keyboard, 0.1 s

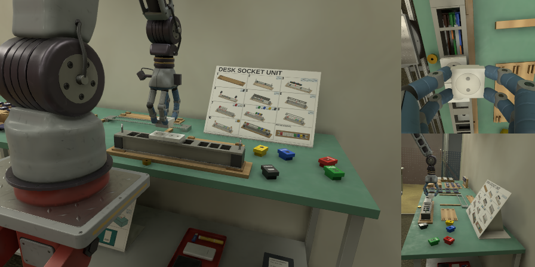R -103 199 781, 0 100 0, 34 0 94, 43, tips 18 -29 146, 18 29 146, -18 29 146, -18 -30 146. Base. Camera 322, 1 30 95, 100 -4 0

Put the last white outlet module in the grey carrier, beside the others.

> a15 f3 s2 x14
